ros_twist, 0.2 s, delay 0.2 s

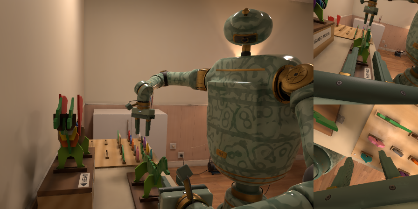R 356 -342 151, 1 2 -100, 50 -86 -1, 52. L 471 192 160, -18 -98 0, -98 18 0, 30. Base. Camera 745 693 428, -40 -91 -12, -92 40 4

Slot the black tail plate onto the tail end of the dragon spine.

right_twist: {linear: {x: -0.068, y: -0.212, z: -0.040}, angular: {x: 0.01, y: 0.00, z: -0.52}}
right_gripper: {position: 0.052}
left_twist: {linear: {x: 0.000, y: 0.000, z: 0.000}, angular: {x: 0.00, y: 0.00, z: 0.00}}
left_gripper: {position: 0.030}
cmd_vel: {linear: {x: 0.000, y: 0.000}, angular: {z: 0.00}}
